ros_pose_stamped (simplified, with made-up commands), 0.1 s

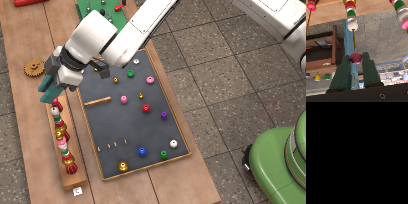R 953 -287 254, 63 -11 -77, 17 99 -1, 23. Base. Camera 996 369 1095, -26 -50 -83, -89 46 0
pose: {position: {x: 0.9529, y: -0.2870, z: 0.2545}, orientation: {x: 0.079, y: 0.937, z: -0.032, w: 0.339}}
gripper: {position: 0.0231}
base: {forward: 0.0000, left: 0.0000, turn_left: 0.000}

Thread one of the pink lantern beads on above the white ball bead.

pose: {position: {x: 0.9514, y: -0.2862, z: 0.2460}, orientation: {x: 0.079, y: 0.937, z: -0.032, w: 0.339}}
gripper: {position: 0.0202}
base: {forward: -0.0001, left: 0.0000, turn_left: 0.000}
